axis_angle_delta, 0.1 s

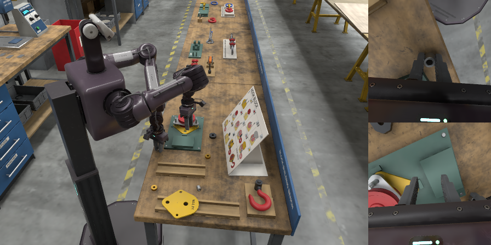R 463 -80 964, -5 -17 -98, -84 -53 14, 40. L 278 -61 876, 0 0 -100, -34 94 0, 19. Base. Camera -241 -1112 1920, 44 67 -60, 83 -55 -1

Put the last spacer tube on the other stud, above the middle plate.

right position: -2.6 -4.8 -0.8; rotation: -0.55 -0.01 -0.83 11.4
left position: 0.0 0.0 0.4; gripper: 0.8
base: 0.0 0.0 0.0
